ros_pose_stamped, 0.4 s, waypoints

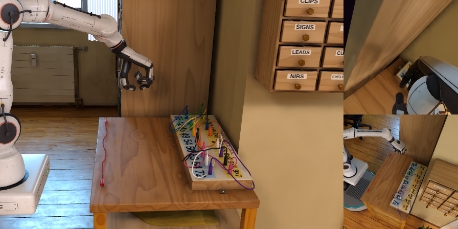R 516 365 931, 3 -6 -100, 96 29 1, 4, tips 24 48 155, 25 85 157, 9 62 105, -14 57 94, -30 55 85. Base. Camera 454 -1250 1438, 12 93 -35, 99 -11 5
pose: {position: {x: 0.5157, y: 0.3653, z: 0.9307}, orientation: {x: 0.597, y: 0.801, z: -0.013, w: 0.030}}
gripper: {position: 0.0039}
thumb: {thumb_x: 0.0244, thumb_y: 0.0483, thumb_z: 0.1549}
index: {index_x: 0.0253, index_y: 0.0850, index_z: 0.1568}
middle: {middle_x: 0.0092, middle_y: 0.0619, middle_z: 0.1051}
ring: {ring_x: -0.0138, ring_y: 0.0570, ring_z: 0.0935}
little: {little_x: -0.0302, little_y: 0.0549, little_z: 0.0848}
base: {forward: 0.0000, left: 0.0000, turn_left: 0.000}

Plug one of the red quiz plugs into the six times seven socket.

pose: {position: {x: 0.4203, y: 0.3624, z: 0.8824}, orientation: {x: 0.690, y: 0.718, z: 0.061, w: -0.065}}
gripper: {position: 0.0040}
thumb: {thumb_x: 0.0246, thumb_y: 0.0483, thumb_z: 0.1546}
index: {index_x: 0.0256, index_y: 0.0848, index_z: 0.1572}
middle: {middle_x: 0.0090, middle_y: 0.0622, middle_z: 0.1048}
ring: {ring_x: -0.0138, ring_y: 0.0569, ring_z: 0.0935}
little: {little_x: -0.0300, little_y: 0.0551, little_z: 0.0844}
base: {forward: -0.0001, left: 0.0001, turn_left: 0.000}
